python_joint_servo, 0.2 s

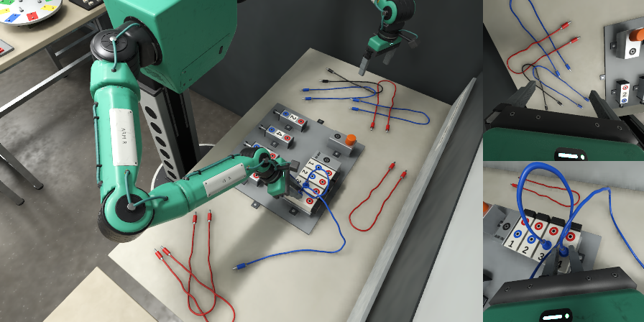R joints 73 44 -105 117 25 -49 69, 572 -102 81, 58 35 -74, 51 -86 -1, 21. L joints 99 68 -105 102 -88 83 -170, 556 431 211, -1 0 -100, -39 -92 1, 110. Torso joints 737. Base. Camera 725 -598 956, -34 46 -82, 81 59 -1
right.servo_j([1.277, 0.768, -1.828, 2.036, 0.440, -0.851, 1.203])
right.gripper.move(0.021)
left.servo_j([1.727, 1.194, -1.832, 1.783, -1.536, 1.445, -2.959])
left.gripper.move(0.110)
torso.move(0.737)
base.move(0.000, 0.000, 0.000)

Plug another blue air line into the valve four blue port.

right.servo_j([1.279, 0.767, -1.829, 2.035, 0.446, -0.852, 1.201])
right.gripper.move(0.026)
left.servo_j([1.725, 1.193, -1.832, 1.782, -1.536, 1.444, -2.960])
